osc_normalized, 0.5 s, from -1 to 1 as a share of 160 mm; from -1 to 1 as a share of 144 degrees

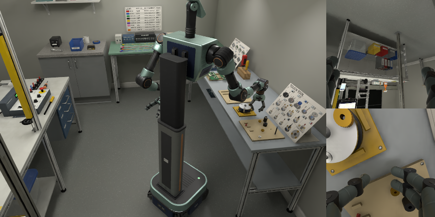R 527 -349 934, 1 -2 -100, 47 -88 2, 32, tips 0 -25 145, 12 24 146, -12 23 146. L -28 298 882, -76 10 -65, -14 -99 0, 126, tips 0 75 145, 12 -74 147, -12 -74 147. Base. Camera -1138 -912 1964, 60 59 -54, 69 -72 -1

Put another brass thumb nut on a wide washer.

[-0.163, -0.220, -0.086, -0.003, 0.000, 0.328, 0.50, 0.000, 0.000, 0.000, 0.000, 0.000, 0.000, 0.000, 0.000, 0.000, 0.000, 0.000, 0.000, 0.000, 0.000, 0.000, -1.00, 0.000, 0.000, 0.000, 0.000, 0.000, 0.000, 0.000, 0.000, 0.000, 0.000, 0.000, 0.000]
